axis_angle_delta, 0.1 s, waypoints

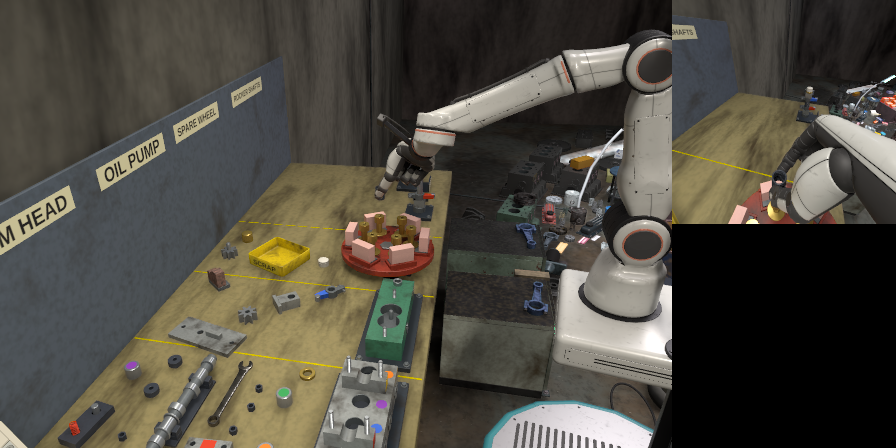R 653 -60 185, 51 6 -86, 10 -99 0, 8, tips 22 46 176, 23 87 178, 10 63 89, -14 60 80, -31 60 72. Camera 247 1145 737, 37 -81 -46, -92 -39 -4

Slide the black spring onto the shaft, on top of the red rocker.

position: -3.4 -9.2 1.4; rotation: -0.12 0.09 -0.99 3.4; gripper: 0.0; thumb: 0.2 1.8 -0.5; index: 0.2 -1.7 -0.6; middle: 0.0 -0.1 0.1; ring: 0.0 0.0 0.0; little: 0.1 0.0 0.0
